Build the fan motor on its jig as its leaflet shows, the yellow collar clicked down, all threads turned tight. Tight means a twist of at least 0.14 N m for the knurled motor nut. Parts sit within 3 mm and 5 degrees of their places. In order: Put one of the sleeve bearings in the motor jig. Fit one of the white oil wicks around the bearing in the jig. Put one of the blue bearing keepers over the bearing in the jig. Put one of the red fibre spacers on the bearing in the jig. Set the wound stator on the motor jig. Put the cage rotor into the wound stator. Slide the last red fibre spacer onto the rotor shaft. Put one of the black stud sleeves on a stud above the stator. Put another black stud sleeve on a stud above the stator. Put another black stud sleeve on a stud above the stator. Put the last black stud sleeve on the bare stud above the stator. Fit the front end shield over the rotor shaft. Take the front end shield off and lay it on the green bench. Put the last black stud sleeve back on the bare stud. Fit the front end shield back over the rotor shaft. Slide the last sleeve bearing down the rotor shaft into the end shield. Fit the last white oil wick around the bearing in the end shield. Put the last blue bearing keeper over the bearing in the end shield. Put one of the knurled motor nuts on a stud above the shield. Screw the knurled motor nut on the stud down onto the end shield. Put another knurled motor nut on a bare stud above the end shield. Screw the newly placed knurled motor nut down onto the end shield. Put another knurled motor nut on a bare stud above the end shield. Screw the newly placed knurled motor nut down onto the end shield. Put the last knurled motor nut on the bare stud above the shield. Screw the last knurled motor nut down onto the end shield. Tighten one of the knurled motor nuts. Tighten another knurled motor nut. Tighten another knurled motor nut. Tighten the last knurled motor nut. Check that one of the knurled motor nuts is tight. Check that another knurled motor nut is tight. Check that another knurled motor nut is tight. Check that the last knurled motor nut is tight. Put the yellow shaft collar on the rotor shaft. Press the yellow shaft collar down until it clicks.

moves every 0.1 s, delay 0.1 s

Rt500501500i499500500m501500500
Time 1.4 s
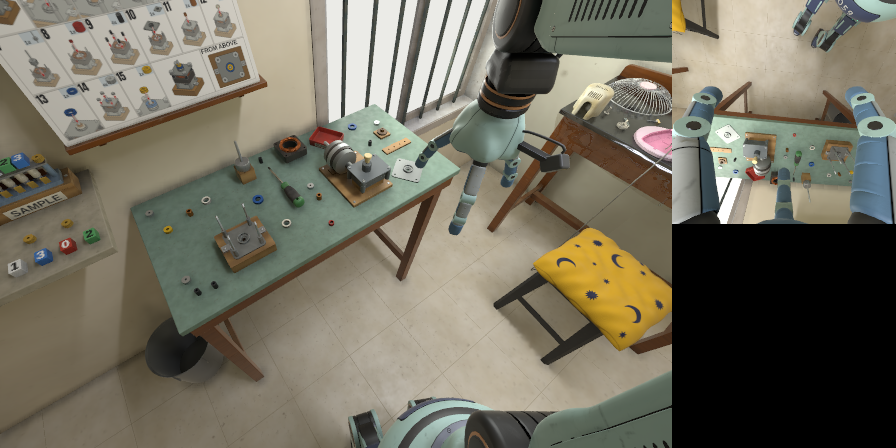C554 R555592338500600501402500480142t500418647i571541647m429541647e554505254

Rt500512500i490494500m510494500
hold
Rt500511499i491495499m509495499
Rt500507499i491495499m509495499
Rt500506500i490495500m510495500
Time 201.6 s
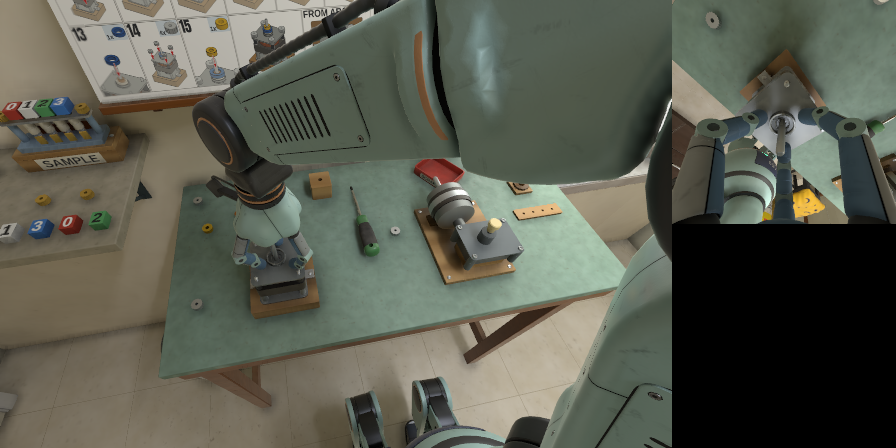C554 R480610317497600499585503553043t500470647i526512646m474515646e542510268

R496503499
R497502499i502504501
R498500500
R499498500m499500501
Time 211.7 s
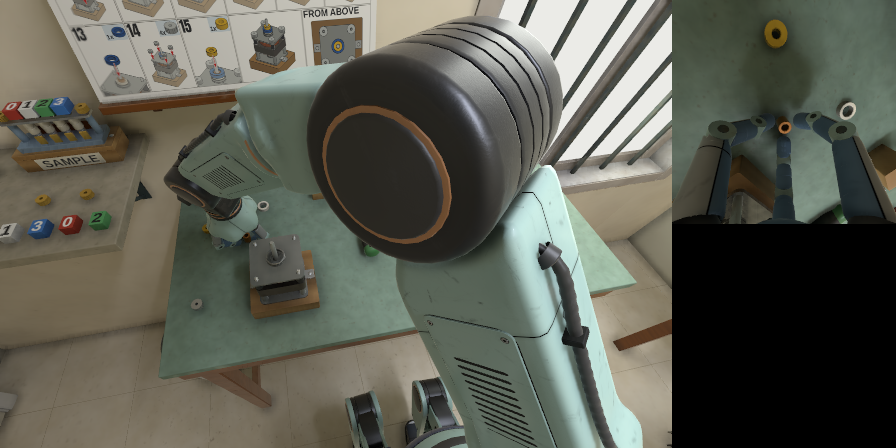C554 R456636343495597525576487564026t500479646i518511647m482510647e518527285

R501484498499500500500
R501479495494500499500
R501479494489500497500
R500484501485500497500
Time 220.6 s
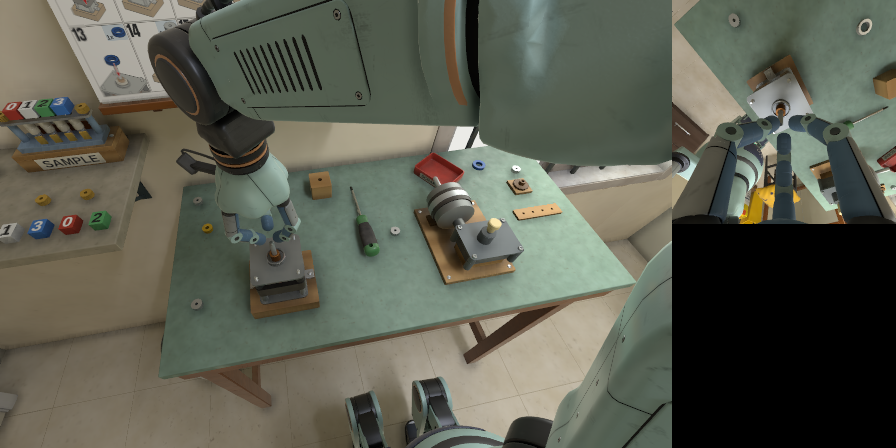C554 R477596321500600502574498568011t500487646i511507646m488507647e540511268

R482522549510487495500t500505500i496498500m504497500
R483530550511485494500t500505500i496498500m505497500
R483537548512484493500t500505500i496498500m505497500
R484541545513483493500t500504500i496497500
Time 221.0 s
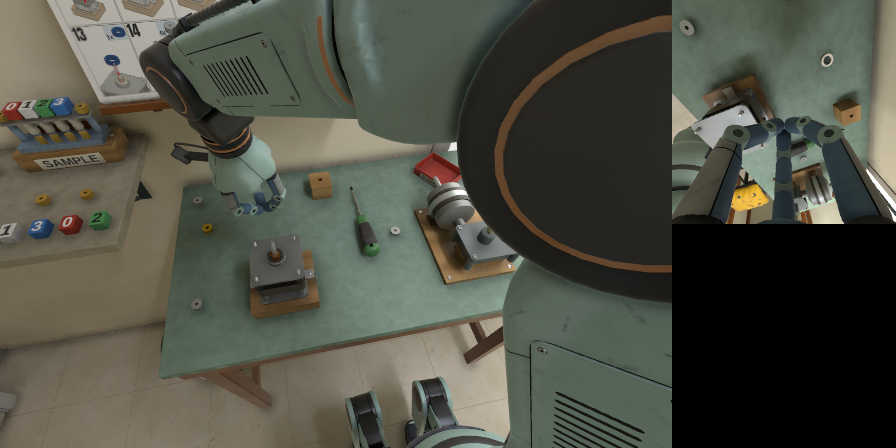C554 R471606342507598516558483580001t500492647i508505647m492504647e527519280

R485544543513483492500t500505497i495497497m506497496
R487540537511485492500t500506497i494496496m507496496
R488534531509488493500i494496496m507496496
R492525522506492496500i494496497
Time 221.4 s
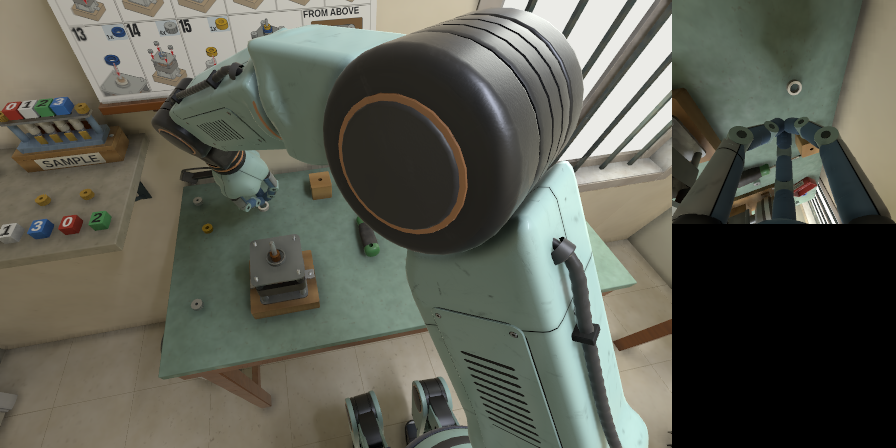C554 R465623360513593533536464586000t500493647i507504647m494504647e516530289

R495518514503495498500
R498509506
R499503501501499500500
R500500500
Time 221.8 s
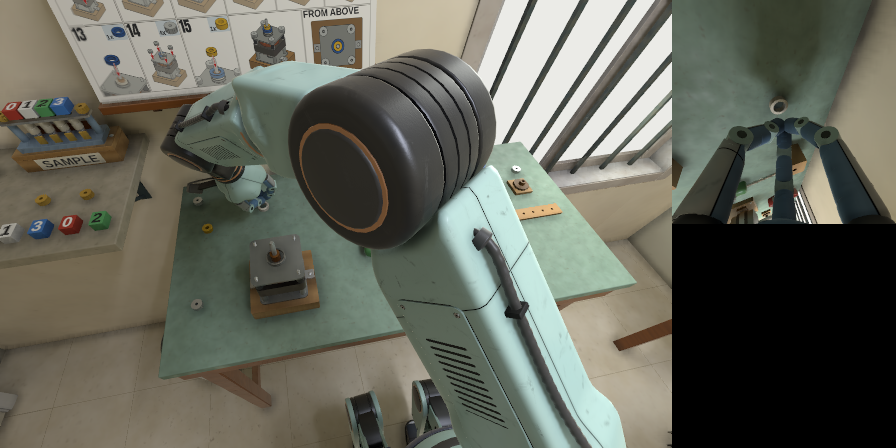C554 R463630365514592538530460587000t500493647i507504647m494504647e514534291

hold
R500501500i494497497
R500505502
R499510504m506497497
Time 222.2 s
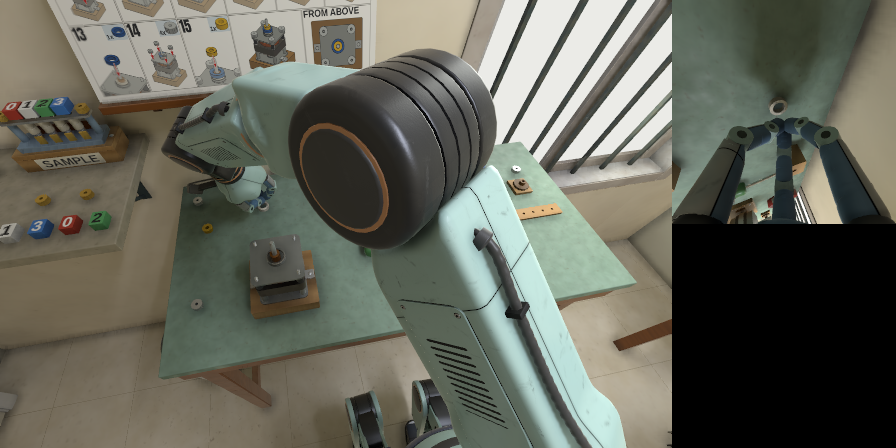C554 R462631366513591538529459587000t500493647i506504647m494504648e513534292

R498512506t500505498
R498512506
R499511505i495497497
R499510502
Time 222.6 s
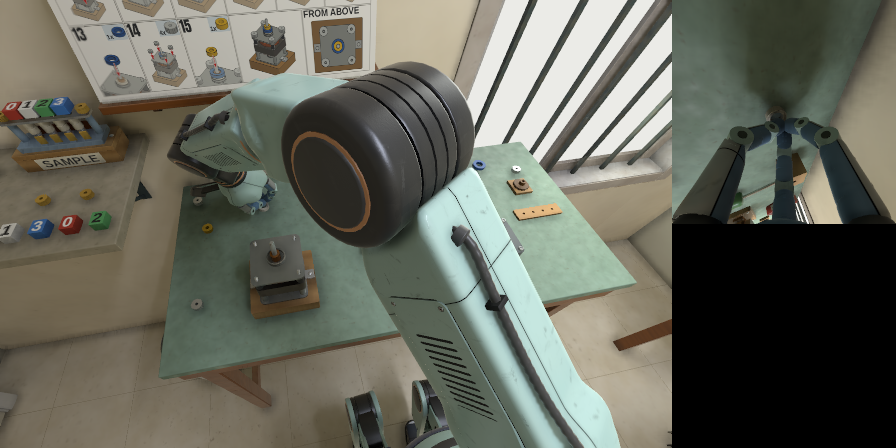C554 R462636368513591538529460587000t500494647i506504647m493504648e512537294

R499507501
R500503499
R501502496t500503498i496497498m505497497
R502502491
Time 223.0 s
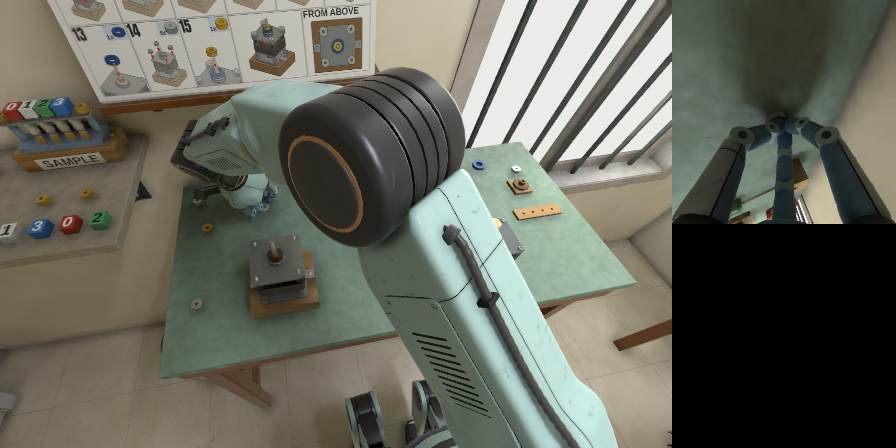C554 R462637367513591539529459586000t500494647i507505647m494505648e511538294

R503501484
R505501477t500504498m505496497
R506501472
R506501469
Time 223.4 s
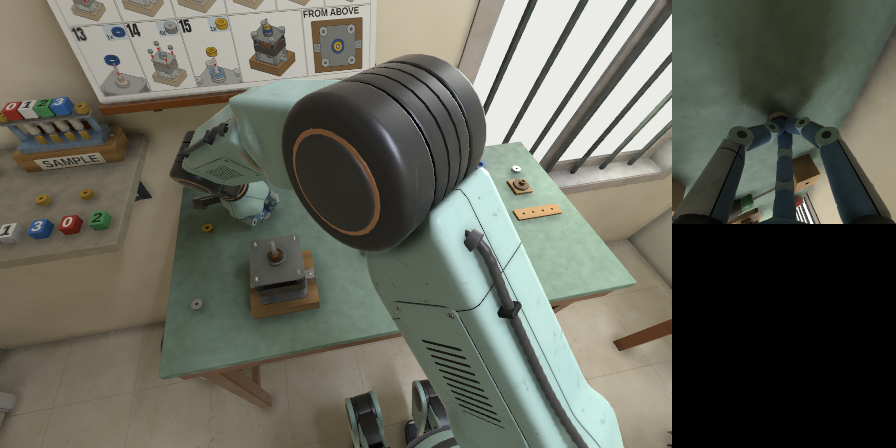C554 R464637359513591539529459586000t500494647i507505647m494505647e513533290

R506501470
R505502474
R504502481
R502501487
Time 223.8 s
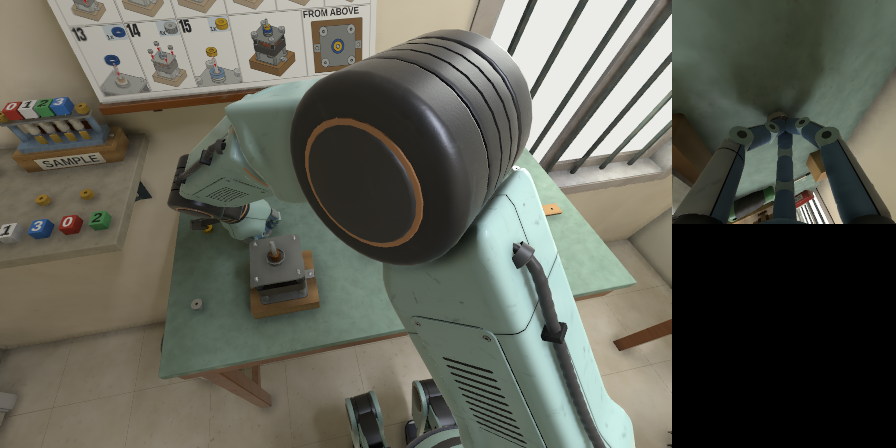C554 R466637348513591539529459586000t500494647i507505648m494505647e515528285

R501501493
hold
hold
hold
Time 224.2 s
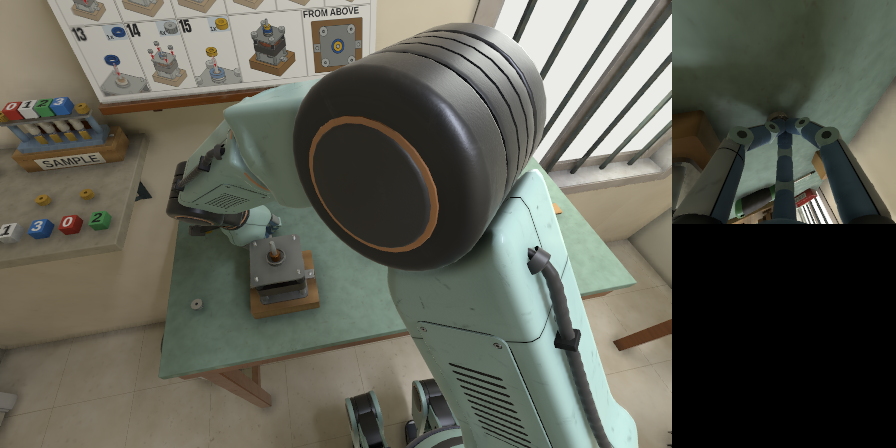C554 R466637346513591539529459586000t500494647i507505647m494505647e516527284

R499494508t500505498i494495497m506495497
R497485516
R496478523
R495475524
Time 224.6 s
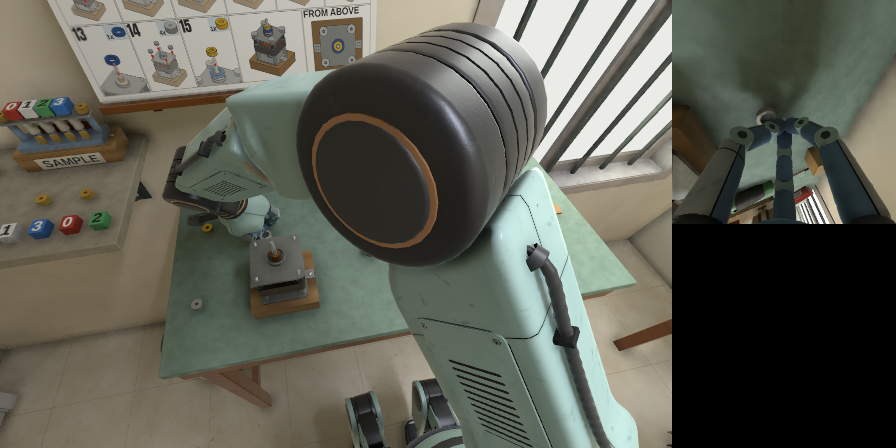C554 R465632352513591538530460587000t500494647i507504648m494504648e516528286

R496477516497500501500t500499499i499499498m501499498
R498481506494500503500t500488499i509505499m491505499
R501485496490500504500t500482499i515508499m485509499
R502491489486501505500t500484500
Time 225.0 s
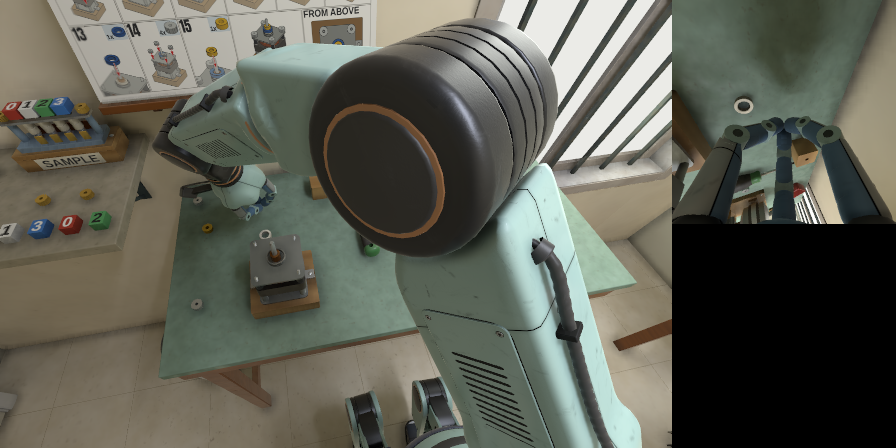C554 R464623355510595530531468590014t500484646i512507646m488507647e519527286

R503498486485501505500
R503505485485500505500m495502500
R502512486485500505500i502501500
R502517488486500505500m499500500
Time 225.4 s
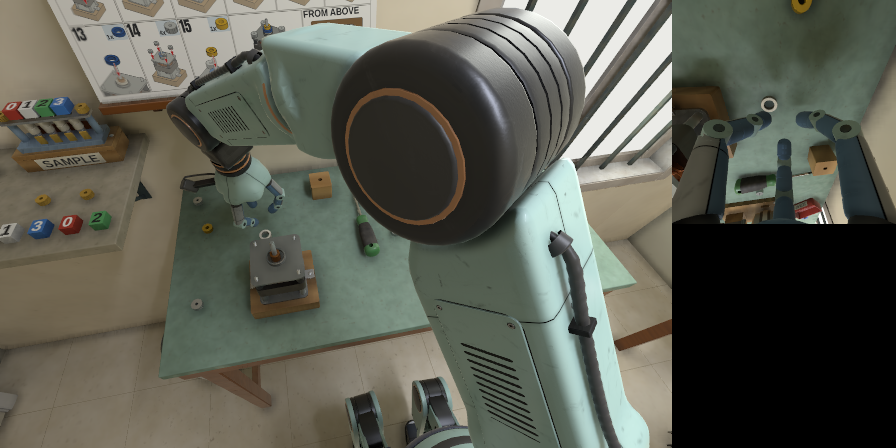C554 R465625348503600508533491594034t500475647i521512647m478513647e521527289

R502518493491500503500
R501516497
R500510499
hold
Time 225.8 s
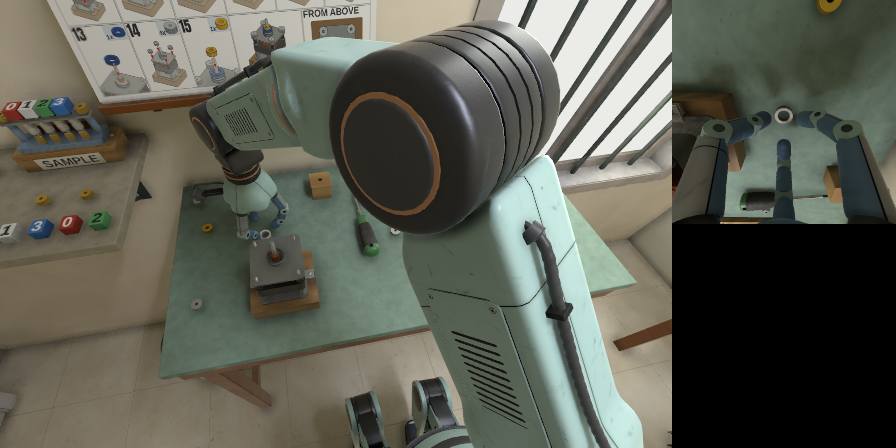C554 R465631346500600500533500594035t500475647i522513646m478513647e520530291

hold
hold
R501507499
R501514499
R500515500
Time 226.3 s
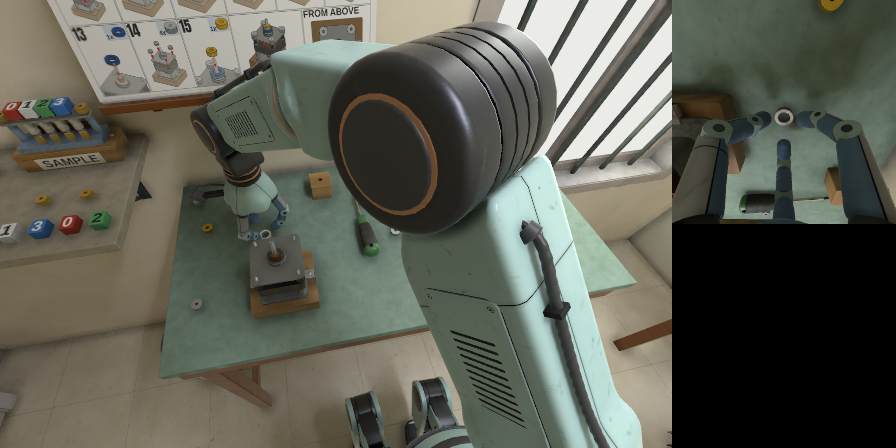C554 R465633346500600500533500594035t500475647i522513647m478513647e520531292

R500513500
R500510500
R500507500
hold
